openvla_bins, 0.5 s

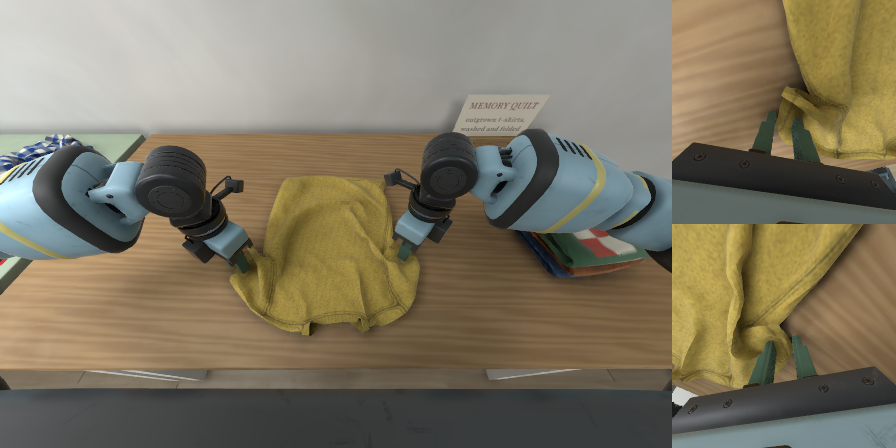R 150 54 471, -3 65 76, 66 -56 50, 24. L -197 78 449, 5 64 77, 87 36 -35, 24. Base. Head 0 52. Camera 1226, 0 -62 -79

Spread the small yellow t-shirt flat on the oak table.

129 129 130 128 128 128 55 128 130 130 128 128 128 55 128 128 128 128 128
